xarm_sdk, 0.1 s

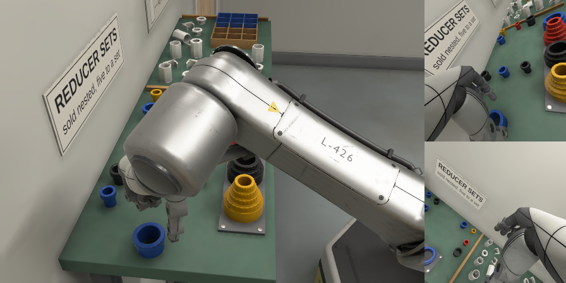R 558 -44 314, 0 0 -100, 100 0 0, 104, tips 9 -10 133, 25 112 135, 7 113 135, -11 113 131. L 707 374 59, -1 0 -100, -53 85 0, 34, tips 13 -16 134, 17 -86 135, 7 -47 80, -11 -43 71. Camera 631 741 469, 2 -79 -61, -100 -2 0
right.set_servo_cartesian([557.8, -44.2, 314.3, -179.9, 0.1, 90.0])
right.set_gripper_position(850)
right.move_thumb(8.8, -10.0, 133.1)
right.move_index(24.9, 112.2, 134.9)
right.move_middle(6.5, 112.7, 135.3)
right.move_ring(-11.4, 113.1, 131.4)
left.set_servo_cartesian([707.1, 373.9, 58.8, 179.9, -0.7, -148.0])
left.set_gripper_position(278)
left.move_thumb(13.0, -16.2, 133.8)
left.move_index(16.5, -85.5, 135.3)
left.move_middle(6.8, -47.3, 80.0)
left.move_ring(-10.6, -43.4, 70.9)

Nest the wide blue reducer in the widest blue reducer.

right.set_servo_cartesian([558.0, -44.3, 314.2, -179.9, 0.0, 90.0])
left.set_servo_cartesian([727.8, 385.0, 55.2, 179.8, -0.1, -145.5])
left.move_thumb(13.3, -16.3, 133.8)
left.move_index(17.0, -85.1, 135.3)
left.move_middle(6.8, -47.3, 80.1)
left.move_ring(-10.7, -43.4, 71.0)
